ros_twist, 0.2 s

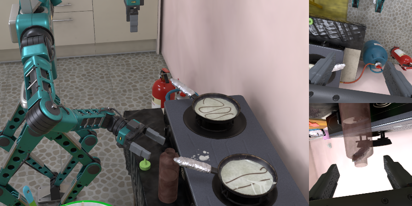R 411 -493 820, 72 -66 -20, 67 74 -7, 88. L 409 -22 1066, 0 0 -100, 0 100 0, 94. Camera 182 -1557 1752, 17 81 -57, 98 -19 2

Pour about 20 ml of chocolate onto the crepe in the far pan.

right_twist: {linear: {x: -0.040, y: 0.034, z: -0.145}, angular: {x: -0.21, y: -0.45, z: -0.20}}
right_gripper: {position: 0.088}
left_twist: {linear: {x: 0.000, y: 0.000, z: 0.000}, angular: {x: 0.00, y: 0.00, z: 0.00}}
left_gripper: {position: 0.094}
